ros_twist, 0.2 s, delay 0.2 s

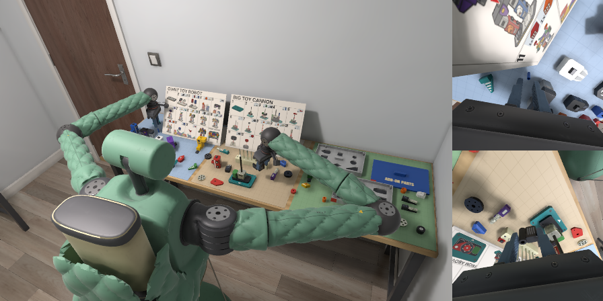R 578 -244 112, 16 26 -95, -84 54 0, 37. L 840 526 62, -1 7 -100, -98 -18 -1, 21. Camera -435 -554 1058, 71 34 -62, 36 -93 -10

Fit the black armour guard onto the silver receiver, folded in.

right_twist: {linear: {x: -0.041, y: 0.081, z: 0.006}, angular: {x: 0.03, y: 0.00, z: 0.69}}
right_gripper: {position: 0.030}
left_twist: {linear: {x: 0.000, y: 0.000, z: 0.000}, angular: {x: 0.00, y: 0.00, z: 0.00}}
left_gripper: {position: 0.021}
